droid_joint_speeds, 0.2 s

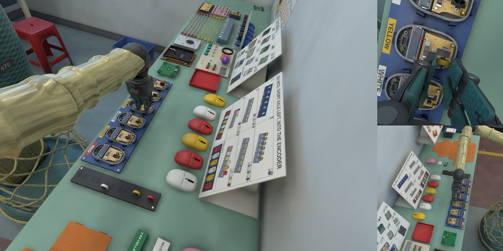R joints 103 20 73 114 95 62 3, 590 143 65, 1 19 -98, 100 -3 0, 21. Torso joints 578. Camera 837 -395 632, -7 66 -75, 96 25 13

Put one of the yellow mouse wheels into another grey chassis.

[-0.09, -0.08, 0.03, -0.08, -0.05, 0.02, -0.02, 0.91, -0.001]
